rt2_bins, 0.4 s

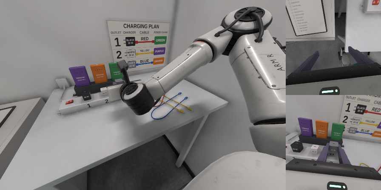R 558 -170 76, 95 -11 -28, -12 -99 0, 34. L 400 280 135, 0 0 -100, 0 -100 0, 128. Base. Head -32 34. Camera 145 -47 290, 70 -44 -56, -53 -85 0

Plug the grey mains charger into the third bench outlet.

0 128 128 120 128 128 128 254 128 128 128 128 128 128 0 128 128 128 128 128
